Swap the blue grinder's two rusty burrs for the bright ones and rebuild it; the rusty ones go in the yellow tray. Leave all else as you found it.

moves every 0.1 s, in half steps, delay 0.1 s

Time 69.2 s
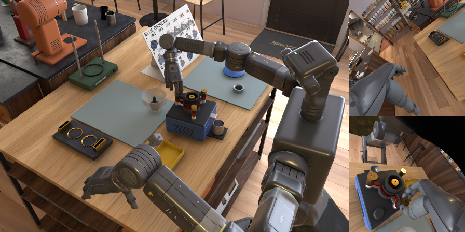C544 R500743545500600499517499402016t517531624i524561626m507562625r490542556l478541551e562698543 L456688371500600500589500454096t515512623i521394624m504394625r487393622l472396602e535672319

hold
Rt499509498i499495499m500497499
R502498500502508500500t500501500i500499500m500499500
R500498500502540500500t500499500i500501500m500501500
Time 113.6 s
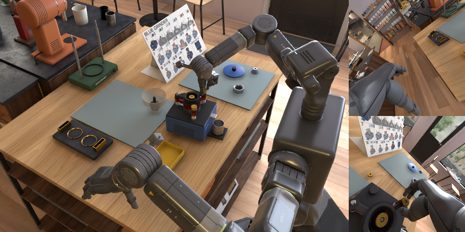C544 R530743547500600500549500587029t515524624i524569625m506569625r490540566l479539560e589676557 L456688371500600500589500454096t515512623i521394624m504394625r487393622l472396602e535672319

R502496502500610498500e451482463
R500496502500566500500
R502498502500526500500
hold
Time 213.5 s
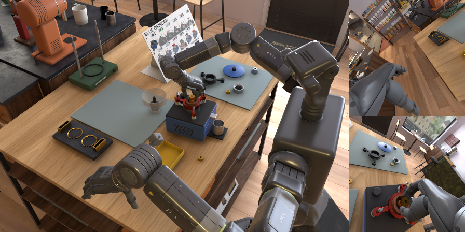C544 R515744537500600500592500539021t515529624i523565625m506564625r490540566l478539559e564674539 L456688371500600500589500454096t515512623i521394624m504394625r487393622l472396602e535672319

R502498502500488500500t500506499i500499500m500498499r500500499l501500499
R502500502500456500500t501512496i499496498m500495497r500500497l501500497
R502498502498418500500t501516495i499493498m500493497e525470508
R504498502500394500500r500500497l501500497
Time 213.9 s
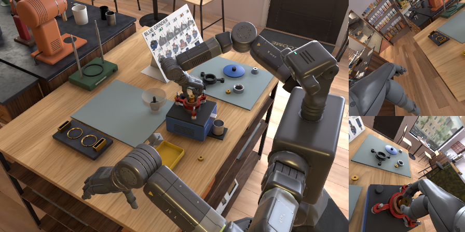C544 R515744537500600500583500556017t516531624i523563624m506564625r490540564l479539557e565673539 L456688371500600500589500454096t515512623i521394624m504394625r487393622l472396602e535672319

R504498502500388502500t500512497m500493498r500500497
R504498502500386502500t500514496i500495499m500492497l500500498e558468532
R504498502500386500500r500500497l500500498
R504498502500388500500l500500498e576506555
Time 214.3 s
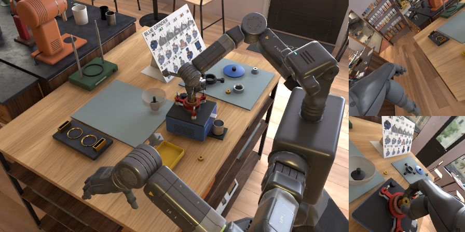C544 R515744537500600500511500599016t517531624i524562624m506563625r490540560l479539554e578665545 L456688371500600500589500454096t515512623i521394624m504394625r487393622l472396602e535672319

R502498502500390500500r500501497l500501498
R502498504500388500500
R502498502500388500500e598522554
R502498502498388500500t498514496r500501499l500501499e600544553
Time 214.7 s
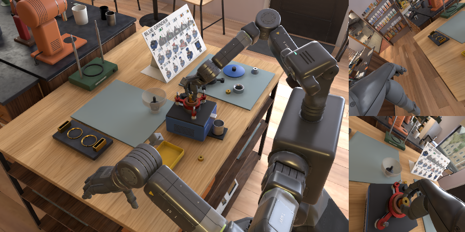C544 R516744537501600500439500579016t517531624i524562625m506563625r490541557l479540552e595670557 L456688371500600500589500454096t515512623i521394624m504394625r487393622l472396602e535672319

R502498502498390502500
R502498504498398502500
R500498502498408502500r499501499l500501499
R500498502498414500500
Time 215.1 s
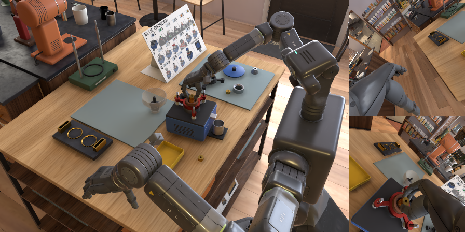C544 R516744537501600501404500528016t517532624i524563625m506564625r490542557l478541551e608677563 L456688371500600500589500454096t515512623i521394624m504394625r487393622l472396602e535672319

R500498502498418500500
R500498502498420502500
R500498502498420502500
R500498502500418502500
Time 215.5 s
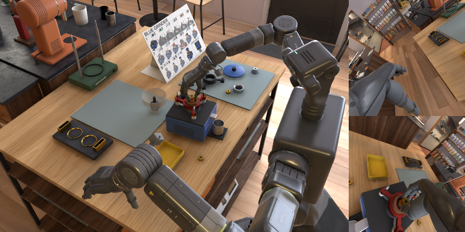C544 R516744537500600500406500467016t516532624i524562625m506564625r490542556l478542551e612684566 L456688371500600500589500454096t515512623i521394624m504394625r487393622l472396602e535672319

R500498502500416500500
R500498502500406500500
R500498502500394500500e427526489
R500498500500388500500
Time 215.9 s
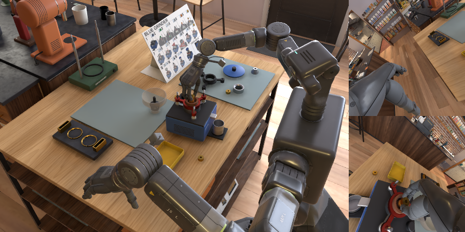C544 R516744538500600500436500423016t516532624i524562625m506564625r490542556l478542551e607689566 L456688371500600500589500454096t515512623i521394624m504394625r487393622l472396602e535672319

R500498500500388500500e402514470
R500498500500386500500
R500498500500386500500e392500451
R502498500502386498500
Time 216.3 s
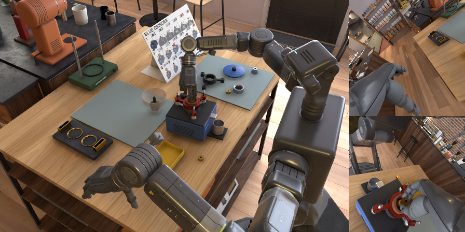C544 R516744538499600499516499401016t516532624i524562625m506563625r490542556l478542551e584693559 L456688371500600500589500454096t515512623i521394624m504394625r487393622l472396602e535672319

R502498498502388498500
R502498498502420498500
R502498498502460498500
hold
